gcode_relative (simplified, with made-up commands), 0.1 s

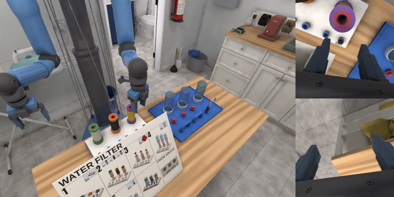R 351 -343 148, 0 0 -100, 0 100 0, 94. L 500 109 167, 0 -1 -100, -42 91 -1, 51. Base. Camera 973 -104 727, -63 35 -70, 47 88 2

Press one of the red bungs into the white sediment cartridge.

T2 G91 G1 X5.6 Y5.1 Z-2.8 A-0.1 B0.1 C2.0 S31.0
